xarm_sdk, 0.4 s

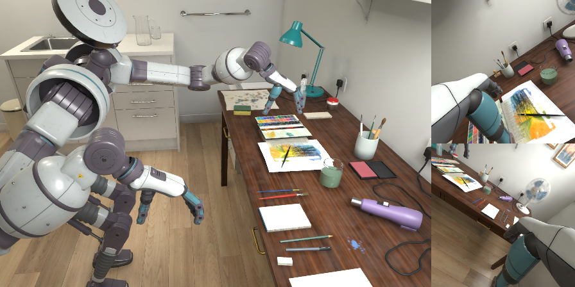R 406 -552 288, 0 0 -100, 100 0 0, 119, tips 21 -14 152, 30 130 154, 6 130 155. L 863 -14 318, 0 0 -100, -100 0 0, 119, tips 22 14 152, 30 -130 154, 6 -130 154. Camera 461 -1158 863, 9 85 -51, 99 -11 0
right.set_servo_cartesian([405.7, -551.9, 288.4, 179.9, 0.0, 90.0])
right.set_gripper_position(850)
right.move_thumb(21.2, -13.5, 151.9)
right.move_index(30.0, 129.5, 153.6)
right.move_middle(5.7, 130.2, 154.5)
left.set_servo_cartesian([862.6, -14.0, 318.2, -180.0, 0.0, -90.0])
left.set_gripper_position(850)
left.move_thumb(21.5, 13.5, 151.9)
left.move_index(29.9, -129.6, 153.6)
left.move_middle(5.8, -130.2, 154.5)

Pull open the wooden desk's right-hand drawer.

right.set_servo_cartesian([428.7, -558.7, 290.4, 176.0, 0.8, 89.0])
right.set_gripper_position(804)
right.move_thumb(21.3, -6.5, 152.9)
right.move_index(30.0, 122.5, 154.6)
right.move_middle(5.7, 123.2, 154.5)
